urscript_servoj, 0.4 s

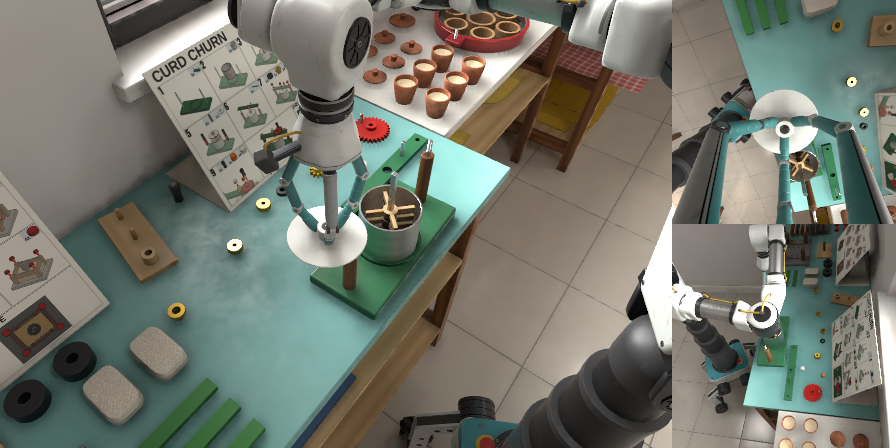R joints 81 43 -73 110 -94 101 -39, 445 -109 1019, 1 1 -100, 25 -97 -1, 21, tips 0 -16 199, 15 9 199, -15 10 199. Torso joints 393. Base. Camera 370 333 1556, 9 -64 -76, -99 -14 0
servoj([1.4192, 0.7433, -1.2759, 1.9170, -1.6389, 1.7713, -0.6807])
rq_move(224)
set_thumb([0.000, -0.016, 0.199])
set_index([0.015, 0.009, 0.199])
set_middle([-0.015, 0.010, 0.199])
set_torso([0.393])
set_base([0.000, 0.000, 0.0000])

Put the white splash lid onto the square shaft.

servoj([1.3862, 1.0712, -1.2119, 2.1274, -1.5611, 1.7716, -0.7884])
rq_move(246)
set_thumb([0.000, -0.002, 0.194])
set_index([-0.002, -0.003, 0.192])
set_middle([0.001, -0.001, 0.193])
set_base([0.000, 0.000, -0.0001])
